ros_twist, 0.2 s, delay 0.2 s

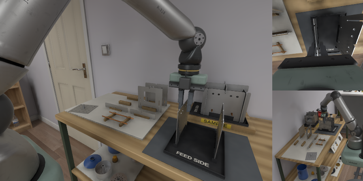R 470 -289 117, 0 0 -100, -3 -100 0, 17. Base. Camera 36 -361 304, 81 52 -29, 54 -84 -2

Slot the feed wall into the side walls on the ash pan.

twist: {linear: {x: 0.005, y: 0.011, z: 0.055}, angular: {x: 0.00, y: 0.04, z: 0.39}}
gripper: {position: 0.020}
cmd_vel: {linear: {x: 0.000, y: 0.000}, angular: {z: 0.00}}
